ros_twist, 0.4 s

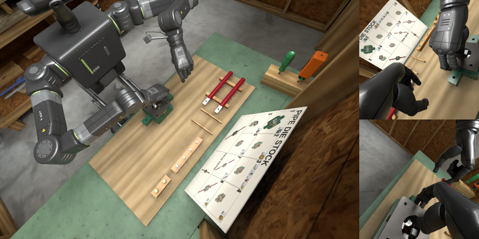R 439 46 74, 0 13 -99, 0 99 13, 22, tips 15 28 124, 24 65 125, 6 65 125, -10 43 56, -22 42 51. L 463 171 129, 0 0 -100, -87 50 0, 21, tips 15 -22 124, 15 -72 126, 6 -43 74, -10 -40 66, -22 -39 60. Base. Camera 819 -164 742, -33 25 -91, 76 64 -10

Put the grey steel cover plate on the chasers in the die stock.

right_twist: {linear: {x: 0.000, y: 0.003, z: -0.013}, angular: {x: -0.16, y: 0.03, z: 0.00}}
right_gripper: {position: 0.007}
right_thumb: {thumb_x: 0.000, thumb_y: 0.000, thumb_z: 0.000}
right_index: {index_x: 0.000, index_y: 0.000, index_z: 0.000}
right_middle: {middle_x: 0.000, middle_y: 0.000, middle_z: 0.000}
right_ring: {ring_x: 0.000, ring_y: 0.000, ring_z: 0.000}
right_little: {little_x: 0.000, little_y: 0.000, little_z: 0.000}
left_twist: {linear: {x: 0.000, y: 0.000, z: 0.000}, angular: {x: 0.00, y: 0.00, z: 0.00}}
left_gripper: {position: 0.021}
left_thumb: {thumb_x: 0.000, thumb_y: 0.000, thumb_z: 0.000}
left_index: {index_x: 0.000, index_y: 0.000, index_z: 0.000}
left_middle: {middle_x: 0.000, middle_y: 0.000, middle_z: 0.000}
left_ring: {ring_x: 0.000, ring_y: 0.000, ring_z: 0.000}
left_little: {little_x: 0.000, little_y: 0.000, little_z: 0.000}
cmd_vel: {linear: {x: 0.000, y: 0.000}, angular: {z: 0.000}}
